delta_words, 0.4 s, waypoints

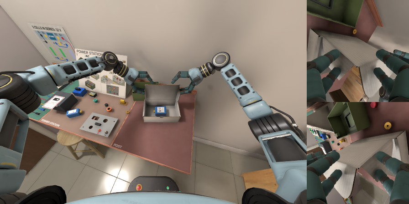R 138 379 442, -73 68 8, 62 71 -33, 61, tips 18 -38 131, 19 38 131, -19 40 131, -19 -38 131. L -39 380 443, 73 68 6, 63 -70 32, 61, tips 19 39 131, 19 -39 131, -19 -40 131, -19 38 131. Base. Camera 1369, 0 76 65, 100 0 0

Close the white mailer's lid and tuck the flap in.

R left 2 tipaway 0 open 1t500500500i500500500m500495500r500500500 L right 2 tipaway 0 open 1t500500500i500500500m500504500r500500500 B500500500
